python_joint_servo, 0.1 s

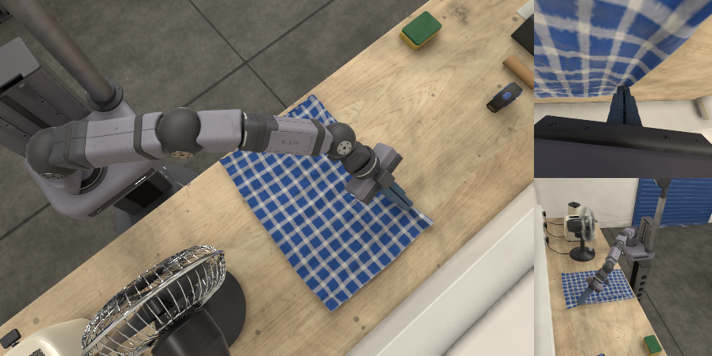R joints -53 65 43 -42 33 73, 607 547 26, 70 31 -64, -22 95 21, 2. Torso joints 755. Camera 536 183 926, -20 16 -97, 63 78 0
arm.servo_j([-0.916, 1.140, 0.745, -0.741, 0.580, 1.273])
arm.gripper.move(0.002)
torso.move(0.755)

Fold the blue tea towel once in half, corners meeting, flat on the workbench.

arm.servo_j([-0.919, 1.150, 0.723, -0.732, 0.590, 1.263])
arm.gripper.move(0.005)
